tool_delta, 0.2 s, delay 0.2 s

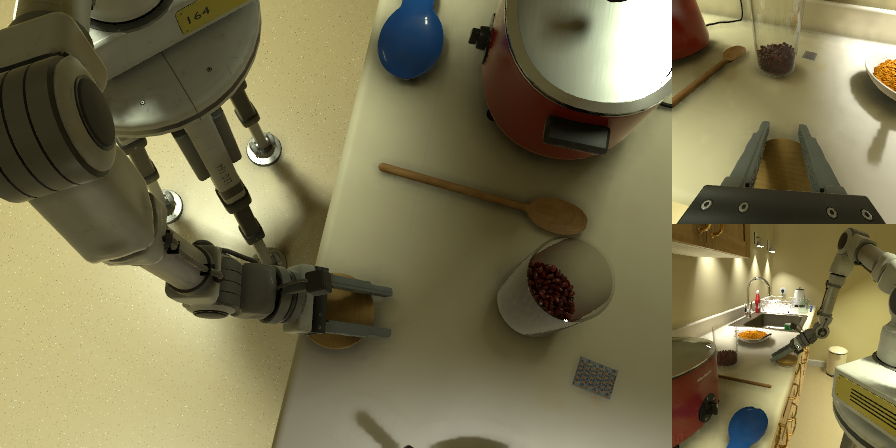R 57 946 131, 82 57 -5, -5 0 -100, 42. Camera 972, 0 97 26, 100 0 0

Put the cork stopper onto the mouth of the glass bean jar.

R498496465499502493500
